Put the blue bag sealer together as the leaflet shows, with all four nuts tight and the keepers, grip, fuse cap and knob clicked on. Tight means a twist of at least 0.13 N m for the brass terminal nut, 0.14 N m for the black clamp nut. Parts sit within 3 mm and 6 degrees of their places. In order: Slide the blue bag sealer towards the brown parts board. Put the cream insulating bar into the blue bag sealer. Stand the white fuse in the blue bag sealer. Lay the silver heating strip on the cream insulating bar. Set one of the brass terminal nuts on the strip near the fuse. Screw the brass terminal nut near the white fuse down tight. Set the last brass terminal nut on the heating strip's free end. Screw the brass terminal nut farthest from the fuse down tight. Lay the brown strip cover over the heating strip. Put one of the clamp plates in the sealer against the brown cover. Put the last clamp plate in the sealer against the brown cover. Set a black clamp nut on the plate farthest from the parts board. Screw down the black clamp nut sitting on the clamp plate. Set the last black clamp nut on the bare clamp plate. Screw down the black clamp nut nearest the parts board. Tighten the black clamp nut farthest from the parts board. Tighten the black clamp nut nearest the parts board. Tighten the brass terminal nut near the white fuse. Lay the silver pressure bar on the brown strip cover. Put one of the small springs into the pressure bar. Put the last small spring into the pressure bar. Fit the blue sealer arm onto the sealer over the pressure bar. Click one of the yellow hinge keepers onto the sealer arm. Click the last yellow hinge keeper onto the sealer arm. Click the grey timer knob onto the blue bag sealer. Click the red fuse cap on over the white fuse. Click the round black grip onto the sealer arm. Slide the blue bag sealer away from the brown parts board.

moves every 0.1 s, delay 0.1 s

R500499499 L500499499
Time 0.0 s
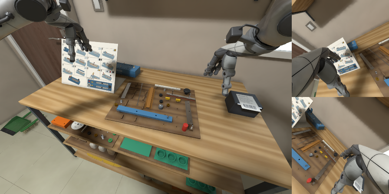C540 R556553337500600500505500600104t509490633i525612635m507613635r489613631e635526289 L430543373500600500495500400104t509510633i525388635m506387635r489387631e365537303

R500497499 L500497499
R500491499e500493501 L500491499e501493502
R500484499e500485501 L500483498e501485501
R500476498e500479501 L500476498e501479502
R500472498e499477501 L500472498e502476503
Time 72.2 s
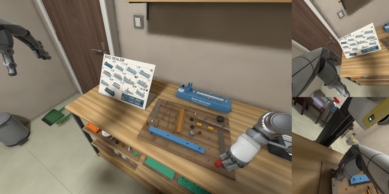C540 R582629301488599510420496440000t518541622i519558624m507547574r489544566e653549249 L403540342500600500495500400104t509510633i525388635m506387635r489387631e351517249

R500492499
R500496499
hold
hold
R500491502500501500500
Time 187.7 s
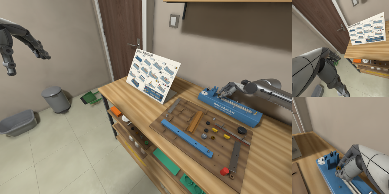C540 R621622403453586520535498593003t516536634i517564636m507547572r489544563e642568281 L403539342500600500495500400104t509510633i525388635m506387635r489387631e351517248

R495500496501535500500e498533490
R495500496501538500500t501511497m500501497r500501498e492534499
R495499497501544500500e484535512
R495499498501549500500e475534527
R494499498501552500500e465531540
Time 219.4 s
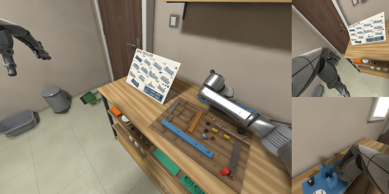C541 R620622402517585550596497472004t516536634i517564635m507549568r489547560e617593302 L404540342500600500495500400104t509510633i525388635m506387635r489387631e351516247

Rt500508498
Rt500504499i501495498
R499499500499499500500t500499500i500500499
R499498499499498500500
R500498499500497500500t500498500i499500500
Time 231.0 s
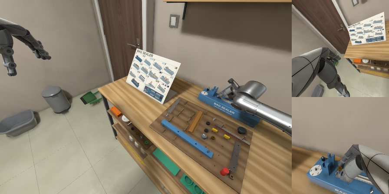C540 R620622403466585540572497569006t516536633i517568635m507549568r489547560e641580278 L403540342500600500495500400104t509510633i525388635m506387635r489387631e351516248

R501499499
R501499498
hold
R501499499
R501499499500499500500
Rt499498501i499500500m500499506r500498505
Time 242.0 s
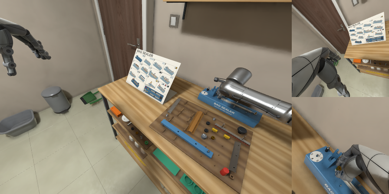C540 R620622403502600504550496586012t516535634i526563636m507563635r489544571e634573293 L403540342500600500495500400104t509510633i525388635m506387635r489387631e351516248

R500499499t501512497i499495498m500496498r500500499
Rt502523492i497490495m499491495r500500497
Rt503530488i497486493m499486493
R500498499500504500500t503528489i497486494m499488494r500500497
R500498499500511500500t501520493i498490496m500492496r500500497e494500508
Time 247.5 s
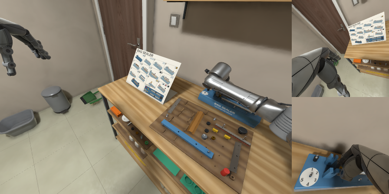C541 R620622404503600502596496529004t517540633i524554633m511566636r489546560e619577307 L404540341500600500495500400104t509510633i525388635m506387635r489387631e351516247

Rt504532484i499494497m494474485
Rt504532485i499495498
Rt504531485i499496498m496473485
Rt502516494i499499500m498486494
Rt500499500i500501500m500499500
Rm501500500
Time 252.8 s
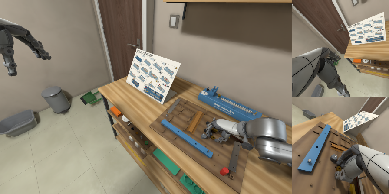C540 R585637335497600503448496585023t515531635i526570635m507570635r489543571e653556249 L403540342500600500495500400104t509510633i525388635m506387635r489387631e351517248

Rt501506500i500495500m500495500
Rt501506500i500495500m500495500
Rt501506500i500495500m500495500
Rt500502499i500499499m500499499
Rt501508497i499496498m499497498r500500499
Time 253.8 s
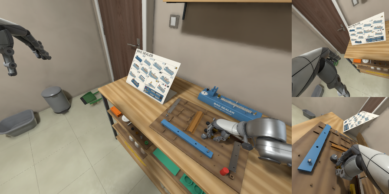C540 R585637335497600503448496585008t517540634i526564636m506563635r489543567e653556249 L403540342500600500495500400104t509510633i525388635m506387635r489387631e351517248

R500488499t501515494r500500497
R500484499t501515494r500501497
R500483500t500515495r500501497
R500486499t500515495
R499491499t500515495r500501498
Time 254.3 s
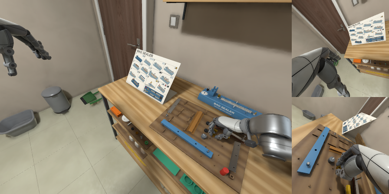C540 R585631335497600503448496585008t517539634i526564636m507563635r489544563e653551248 L403540342500600500495500400104t509510633i525388635m506387635r489387631e351517248

Rt500515495
Rt500515495r500502499
Rt500515495
Rt500515495
R503496500t500515495
R509491503t500515495
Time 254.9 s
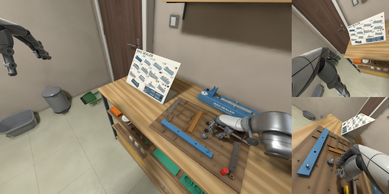C540 R585629335497600503448496585008t517539634i526563636m507563635r489546561e653549248 L403540342500600500495500400104t509510633i525388635m506387635r489387631e351517248

R521486508500498500500t500515495
R534485514500497499500t500515495
R545485518500496499500t500515495
R551487520499496500500t500515495m500494498
R553488521499496500500t499515495
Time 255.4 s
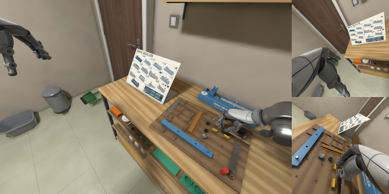C540 R599624341498600503444497583008t517539634i526563636m507563635r489546561e652540247 L403540342500600500495500400104t509510633i525388635m506387635r489387631e351517248

R553490521499495499500t499515495i498490496
R552491521500495499500t499515495
R553492522500495500500t499515495
R553493522499495500500t499516495i498491497
R553494521499495499500t499516495
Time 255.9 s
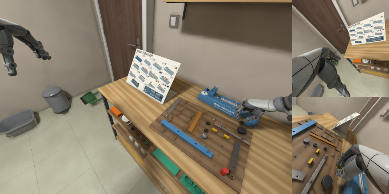C540 R626619352497600502438497578008t517539634i526563635m507562635r489546561e652540251 L403540342500600500495500400104t509510633i525388635m506387635r489387631e351517248

R551495521500496499500t499516495
R549496520500496499500t499516494
R541499516499496499500t499515494
R529502511t499515494
R517503506t499515495
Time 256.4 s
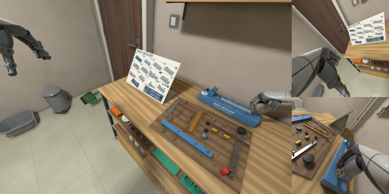C540 R651617363496600501431497573008t517539634i526563635m507563635r489546561e650551265 L403540342500600500495500400104t509510633i525388635m506387635r489387631e351516248

R507501502500500498500t499515495
Rt498515495
Rt498515495
Rt498515495
R499500500t498515495e500498505
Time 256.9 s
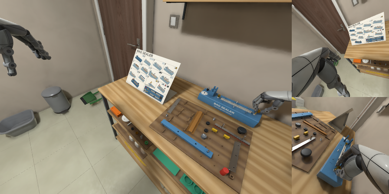C540 R656618365498600500431498572008t517539634i526563635m507562635r489546561e649554268 L403540342500600500495500400104t509510633i525388635m506387635r489387631e351516248

R498503500501499500500t498515495
R498506500t498515495
R499508499t498515495
R500506499t498515495
Rt498515495
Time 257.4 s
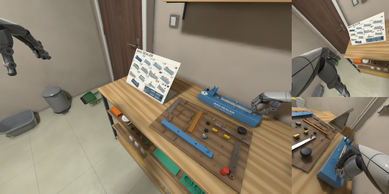C540 R656621365498600501430497571008t517539634i526563635m507562635r489546561e648554269 L403540342500600500495500400104t509510633i525388635m506387635r489387631e351516248

R500500499t498515495
Rt498515495
Rt498515495
R500500499500507499500t498515495
R500500499500520499500t497515495
R500500498500531500500t497515495
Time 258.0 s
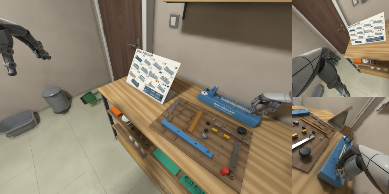C540 R656621365498600501435498576008t517539634i526563635m507562635r489546561e649554268 L403540342500600500495500400104t509510633i525388635m506387635r489387631e351517248

R500500498500537500500t497515495m500495498
R500500498500538500500t497515495
R499500498501537500500t497515495i498490496
R498500498501535500500t497515495
R498501498501536500500t497515495
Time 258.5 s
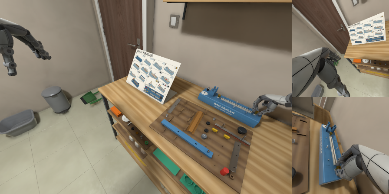C540 R656621365499600501494499600008t517539634i526563635m507562635r489546561e651544257 L403540342500600500495500400104t509510633i525388635m506387635r489387631e351517248

R498501498500541500500t497515495
R497500499501546499500t497515495
R497500499501549499500t497514495
R498500500501549499500t497514495
R498500500500548499500t497514495
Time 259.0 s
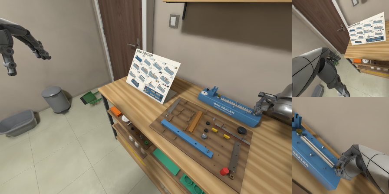C540 R655621365500600502566498575008t517539634i526563635m507563635r489546561e651548257 L403540342500600500495500400104t509510633i525388635m506387635r489387631e351517248

R498500500500548499500t497515495
R498500500500549500500t497515495
R498500500499548500500t497515495e482521546
R498500501499544500500t497515495 Le499503504
R498500500499535499500t496515495e483512535
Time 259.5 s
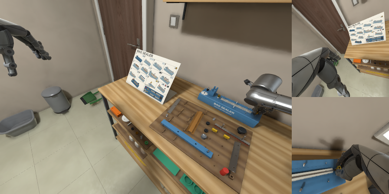C540 R655622365501600502600499499008t517539634i526563635m507562635r489546561e646560275 L403540342500600500495500400104t509510633i525388635m506387635r489387631e351517248

R498499500499520499500t496515495i498491497
Rt496515495
Rt496515495
Rt496514495m500494497
Rt497509497i499494498m500496498
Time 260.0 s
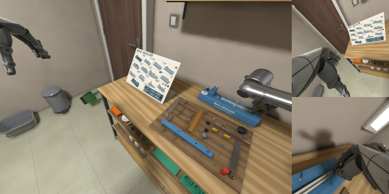C540 R654621366502600501597498475008t517539634i526563635m507563635r489546561e642561284 L403539342500600500495500400104t509510633i525388635m506387635r489387631e351517248

R499500500500499500500t499502500i500498500m500499500
R499500500500498500500t500499500i500501500m499500500
R499500499500496500500m500501500
R499500499500490500500t500499500i499501500
R500500499500477500500t500499500m500501500
R500499499500464500500t499496500i500503500m500503500
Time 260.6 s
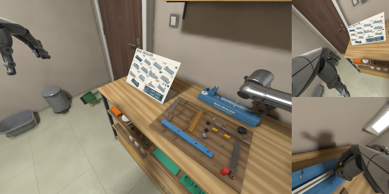C540 R654621366503600500599497486012t516537634i526566636m507565635r489546561e644560280 L403539342500600500495500400104t509510633i525388635m506387635r489387631e351517248

R500499499500452500500i500504500m500504500
R500498499501445500500i500503499m501504499e516477455
R501498498501441501500i500500499m500502500r500499501
R501498497501442501500t500499500r500498505
R501498498501444501500i500500501m500499500r500497507
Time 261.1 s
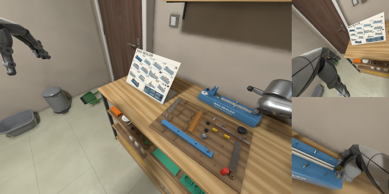C540 R654621366502600501578498562019t516534634i526569635m507570635r489546561e650552263 L403539342500600500495500400104t509510633i525388635m506387635r489387631e351517248

R501498499502447501500t500499500m500499500r500498507e501476486
R501498499502455501500r500499505
R502496499502463501500r500500503
R502498499501467501500
R502498500501467500500r500500501e499510512
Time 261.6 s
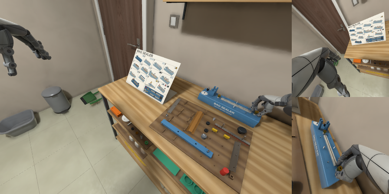C540 R655622365500600503496497600020t516533634i526569636m507569635r489543570e651542257 L403540342500600500495500400104t509510633i525388635m506387635r489387631e351517248

R500498501501465500500e499524513
R499498500500463501500e498536518
R499498499500461501500
R500499498500458501500
R500499499499462501500
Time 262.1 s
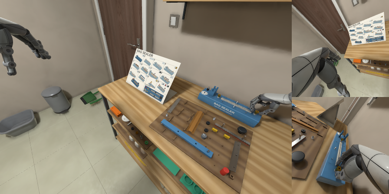C540 R655621366499600504436496577020t516532634i526569636m507569635r489543571e649556267 L403539342500600500495500400104t509510633i525388635m506387635r489387631e351517248

R499499499499478501500
hold
hold
R499498498499500499500
hold
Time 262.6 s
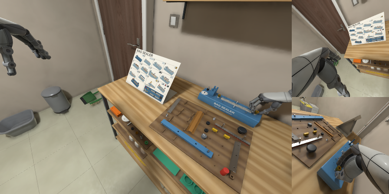C540 R655621366497600503418495557020t516532634i526569636m507569635r489543571e646559274 L403539342500600500495500400104t509510633i525388635m506387635r489387631e351517248

hold
hold
Rt500501500i500497500m500499500
Rt501504500i500494499m500496500
Ri500493499m500495500
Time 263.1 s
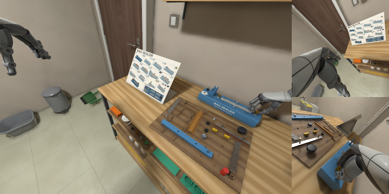C540 R655621366497600503418496557019t516533634i526568636m507569635r489543571e646559274 L403539342500600500495500400104t509510633i525388635m506387635r489387631e351517248

Rt501504500i500494500m500495500
Rt500499500i500501500m500495500
Rm500495500
Rt500504499i499497499m500499499
Rt501510498i499494499m500498498r500501498
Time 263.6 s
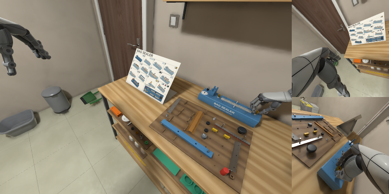C540 R655621366497600503418496557013t516534634i526564635m507562636r489543571e646559274 L403539342500600500495500400104t509510633i525388635m506387635r489387631e351517248

R500499499500501500500t501508498m500499498r500500497
R499499499500513500500t501507498m500498499r500500497
R499499499500529500500t501508498i499495499m499497499r500500497
R499499498500538500500t501509497i499494498r500500497
R499499498501540500500t501510497m500497499r500500497e508469468
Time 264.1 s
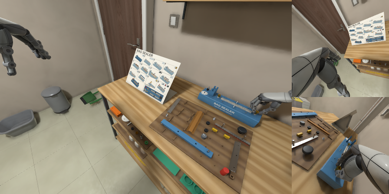C540 R655621366498600502430497572010t516536634i526562636m507562635r489544567e649557268 L403539342500600500495500400104t509510633i525388635m506387635r489387631e351517248

R499499499501539500500t501510497i498493497m500496498r500501497
R499499499501537500500t501511497r500501497
R498499499501535500500t501510497i498493498r500501497
R498499499502534500500t501511497m500497499
R498499499502534500500t500510497r500501498
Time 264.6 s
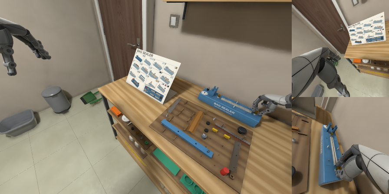C540 R655621366500600502491498600008t516537634i526562635m506561634r489545562e652545256 L403540342500600500495500400104t509510633i525388635m506387635r489387631e351517249

R498499500501539499500t500510497e500506503
R498499500501545499500t500510497r500502499
R498499501501551499500t500510497
R499499501500556500500t500510497
R499499501500559500500t500510497
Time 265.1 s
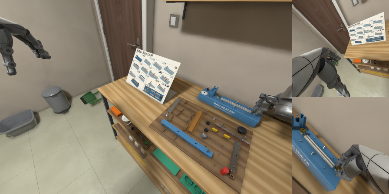C540 R655621366502600503569496572008t516537634i526561636m507562635r489547560e651551262 L403539342500600500495500400104t509510633i525388635m506387635r489387631e351517249

R499499501499560499500t500510497
R499499501498557499500t500511497
R499499500498551499500t500511497e477521550
R498498500498536499500t500511497
R498498499498517499500t500511497
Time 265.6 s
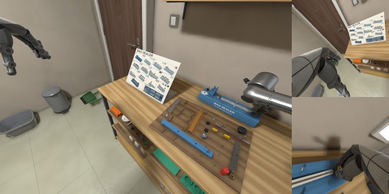C540 R655621366503600500599497490008t516537634i526561635m507562635r489547560e643561280 L403539342500600500495500400104t509510633i525388635m506387635r489387631e351517248

R499499499t500510497
Rt500510497
Rt500509497
Rt500504499i499497499m500498499
R499499500500499500500t500499500i499500500m499500500
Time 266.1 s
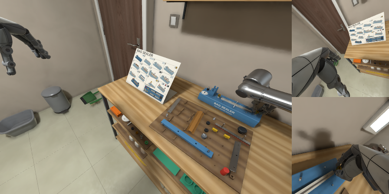C540 R655621366504600498597496475009t516537634i526562636m507562635r489547560e641563285 L403539342500600500495500400104t509510633i525388635m506387635r489387631e351517248

R499499499500497500500i500501500m500501500
R500499499500495500500t500499500
R500499499501486500500t500499500i500501500m501501500
R500499499501472500500t500498500m500502500
R500499498500458500500t499496500i500505500m500505500r500499501
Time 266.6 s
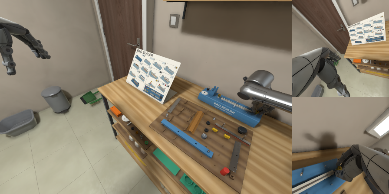C540 R655621366504600499599496490013t516535634i526564636m507565636r489547560e642562282 L403539342500600500495500400104t509510633i525388635m506387635r489387631e351517248

R500499498500448500500i500506499m500505499r500498505e518477456
R500499497501443501500t500498500m500503500r500497507
R500499497501441501500i500502500r500498507
R500499498501442501500r500499506
R500498498501444501500m500499500
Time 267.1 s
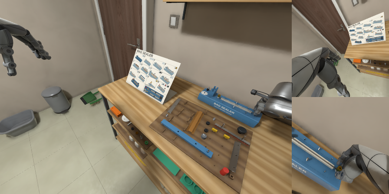C540 R655622366504600501565497576021t515532634i526570635m507570635r489544568e651552261 L403540342500600500495500400104t509510633i525388635m506387635r489387631e351517248

R501498498501450501500e500477489
R502498499502459501500 Le499502503
R502497500502465501500
R502498499501468501500
R501499499500466501500e499516512
